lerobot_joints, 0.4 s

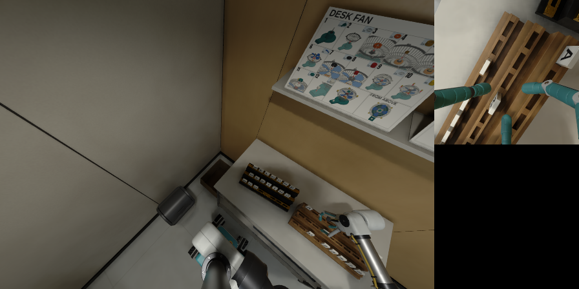R joints 72 69 -76 114 82 -89 43, 510 -374 155, 0 1 -100, 100 2 0, 49, tips 0 -31 200, 27 16 199, -27 15 200. Torso joints 435. Base. Camera 33 37 1128, 41 38 -83, 67 -74 -1
{"j1.pos": 71.7, "j2.pos": 68.8, "j3.pos": -76.2, "j4.pos": 113.9, "j5.pos": 82.4, "j6.pos": -88.9, "j7.pos": 43.0, "grip.pos": 28, "thumb_x.pos": 0.0, "thumb_y.pos": -31.4, "thumb_z.pos": 199.5, "index_x.pos": 26.7, "index_y.pos": 15.6, "index_z.pos": 199.4, "middle_x.pos": -26.6, "middle_y.pos": 15.2, "middle_z.pos": 199.5, "t1.pos": 434.6, "forward.pos": 0.0, "left.pos": 0.0, "turn_left.pos": 0.0}

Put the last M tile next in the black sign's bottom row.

{"j1.pos": 72.0, "j2.pos": 70.7, "j3.pos": -79.1, "j4.pos": 109.5, "j5.pos": 82.1, "j6.pos": -85.9, "j7.pos": 38.0, "grip.pos": 28, "thumb_x.pos": 0.0, "thumb_y.pos": -31.6, "thumb_z.pos": 199.6, "index_x.pos": 26.8, "index_y.pos": 15.4, "index_z.pos": 199.1, "middle_x.pos": -26.2, "middle_y.pos": 15.5, "middle_z.pos": 199.6, "t1.pos": 432.9, "forward.pos": 0.0, "left.pos": -0.1, "turn_left.pos": 0.0}
